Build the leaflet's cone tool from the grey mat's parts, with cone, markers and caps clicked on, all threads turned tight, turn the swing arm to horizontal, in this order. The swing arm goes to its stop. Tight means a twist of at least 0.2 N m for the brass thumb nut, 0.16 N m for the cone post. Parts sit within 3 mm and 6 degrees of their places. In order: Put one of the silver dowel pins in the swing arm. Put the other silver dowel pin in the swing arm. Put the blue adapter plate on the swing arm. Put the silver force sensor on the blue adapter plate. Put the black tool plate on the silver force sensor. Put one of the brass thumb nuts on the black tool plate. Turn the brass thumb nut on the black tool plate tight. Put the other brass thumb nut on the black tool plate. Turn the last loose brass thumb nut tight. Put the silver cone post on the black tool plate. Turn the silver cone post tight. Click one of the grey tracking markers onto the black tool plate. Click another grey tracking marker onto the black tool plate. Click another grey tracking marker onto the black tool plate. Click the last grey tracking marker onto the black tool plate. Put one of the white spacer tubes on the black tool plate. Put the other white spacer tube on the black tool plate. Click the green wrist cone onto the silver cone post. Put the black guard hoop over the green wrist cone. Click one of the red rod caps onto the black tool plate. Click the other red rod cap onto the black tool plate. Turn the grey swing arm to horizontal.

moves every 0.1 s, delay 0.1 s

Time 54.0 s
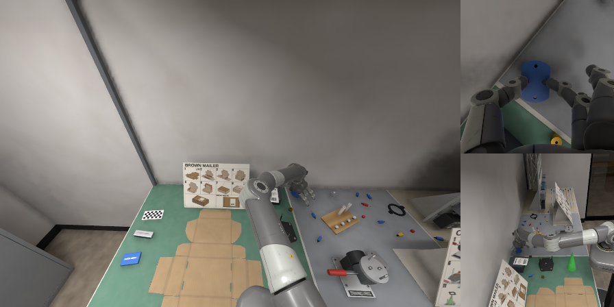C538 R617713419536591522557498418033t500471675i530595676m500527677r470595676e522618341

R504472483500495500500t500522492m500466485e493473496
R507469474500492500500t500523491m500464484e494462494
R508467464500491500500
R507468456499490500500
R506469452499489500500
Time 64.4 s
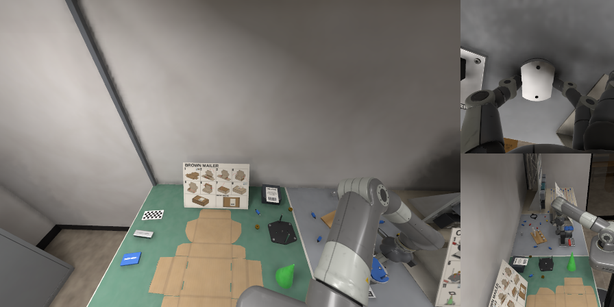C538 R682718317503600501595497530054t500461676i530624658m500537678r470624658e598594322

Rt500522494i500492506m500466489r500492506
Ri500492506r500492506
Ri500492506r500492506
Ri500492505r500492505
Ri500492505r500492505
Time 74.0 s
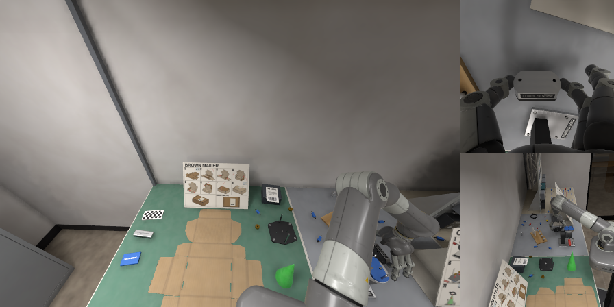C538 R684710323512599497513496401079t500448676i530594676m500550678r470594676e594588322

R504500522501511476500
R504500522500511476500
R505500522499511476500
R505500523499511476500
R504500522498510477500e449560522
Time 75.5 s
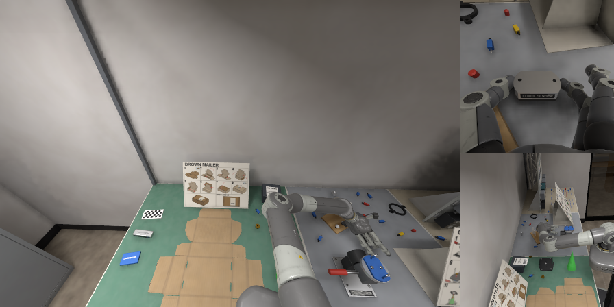C538 R691714345575561476473497404079t500448676i530594676m500550678r470595676e547640341

hold
R500502498t500520497m500470495
R501504498t500509499m500487499
Rt500499500m500501500
Rt500498500m500502500
Rt500498501
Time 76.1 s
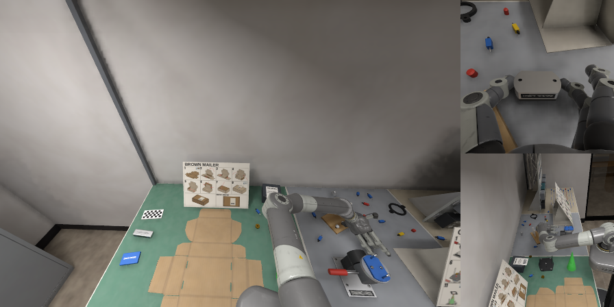C538 R691715345575561476473495404083t500446676i530594676m500552678r470595676e547641341

hold
R500502499t500501500
R497499500t500503499
R495495500t500505499
R493491501t500506499
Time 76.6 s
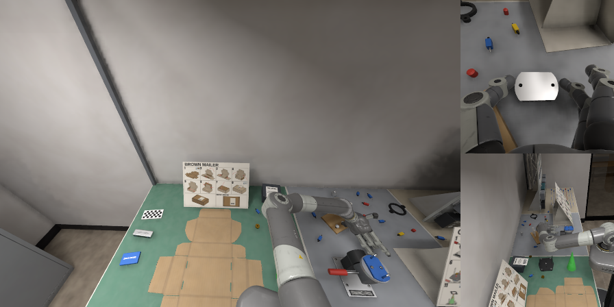C538 R690714345575562476473496404083t500447676i530594676m500553678r470594676e546640341

R493489502501500501500
R498487501503500510500t500497500i500513493m500508500r500514493e511468504
R504485498506500520500t500492500i500520489r500520489e534451504
R508484498507499526500t500490501r500522487e549439498
R507484498508499528500t500491500i500514490r500516489e559437490
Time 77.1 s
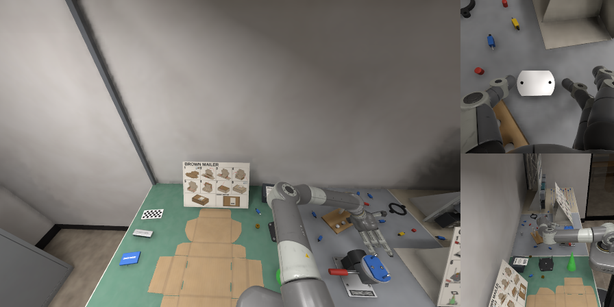C538 R688707345562576481473497404089t500446676i530609669m500559678r470609669e551626343

R507482499508499528500i500512491r500511491e566441481
R508483498508499528500t500495500i500510492r500507494
R509482498509499528500
R508483498509500528500
R507485498507500524500i500502499r500501499
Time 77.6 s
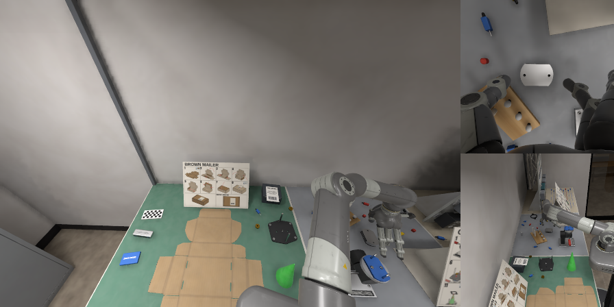C538 R691699345516599495476499403099t500438676i530623658m500560678r470624658e584601332

hold
R500498500502500504500
hold
hold
hold
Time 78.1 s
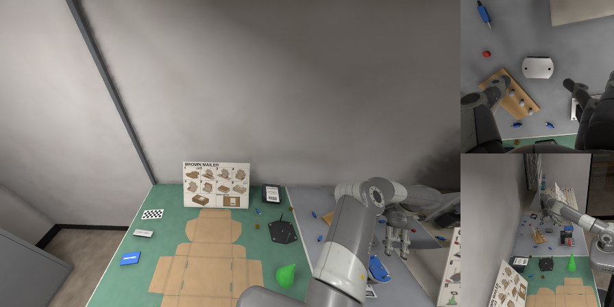C538 R692696345500600500476500403100t500438676i530625657m500560678r470624657e599600323

hold
R500500500
R501500499
hold
hold
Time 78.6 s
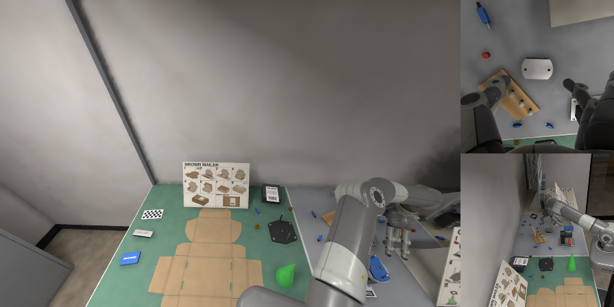C538 R692697344500600500476500403100t500438676i530625657m500560678r470624657e599600323

hold
R500497500500496500500t500507500m500493500
R500496500500492500500t500512500m500488500
R499499500500488500500m500488500
R499504500499484500500m500495500
R500507500499481500500t500505500m500495500
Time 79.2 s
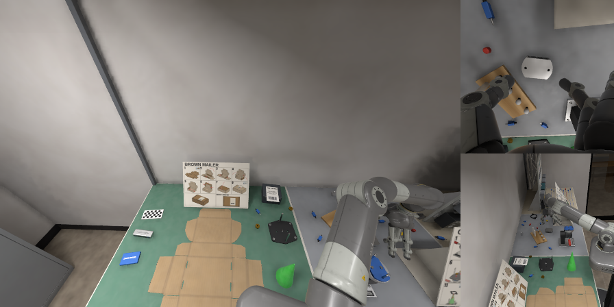C538 R692696344500600500487500401082t500446676i530625657m500551678r470624657e600599322

R500508500500478500500
R500507500500475500500t500500499m500499500
R499506500499473500500t500505499i500498502m500491499r500498502
R499505501499473500500t500502500i500499500m500499500r500501500
R500504501500473499500t500506500i500499501m500492499r500498501
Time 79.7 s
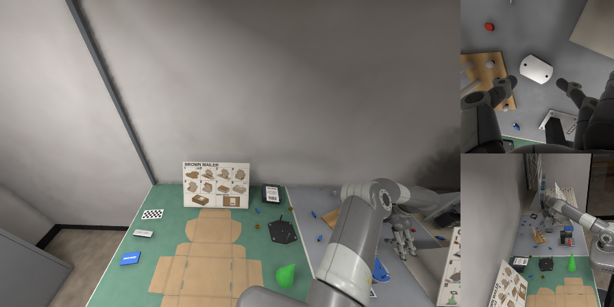C538 R692700344500600499531499405072t500450676i530625657m500546678r470624657e602598321

R500503500500473499500t500500501i500501499m500503500r500501499
R499503500500473500500t500499500i500504496r500501499
R499503500500473500500i500503497r500503497
R500501500500474500500t500499500r500504496
R500500500499475500500i500503497e500496497
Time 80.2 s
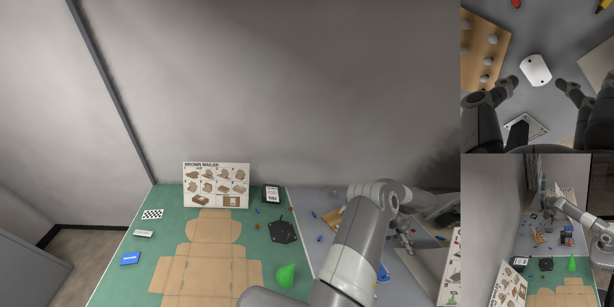C538 R692702345501600499575498434069t500453676i530623659m500545678r470622659e603595318

R499500500499476499500r500503497
R499502500500479500500
R500503500500483500500
R501507499500488500500r500503497
R500510500500493500500
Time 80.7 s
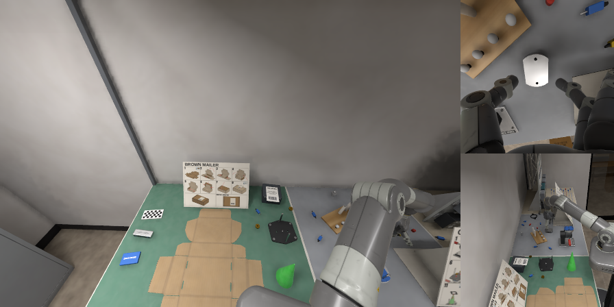C538 R692703345502600499596498472070t500452676i530622659m500545678r470620661e604593317

R499508500500497500500
Rr500503497
R500500500
Rr500503497
R500501500r500503497
R499508500r500503497
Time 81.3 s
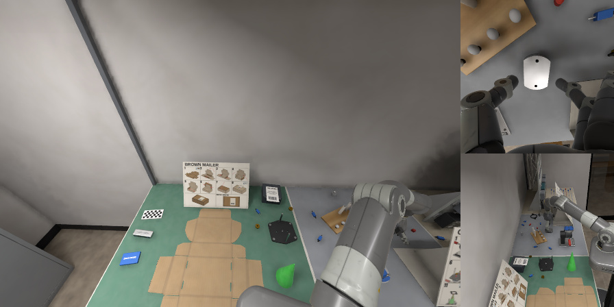C538 R692706345502600499598498479070t500452676i530622659m500545678r470618663e605594316

R499515500
R500518500
R500517500
R500515500r500506495
R500510500
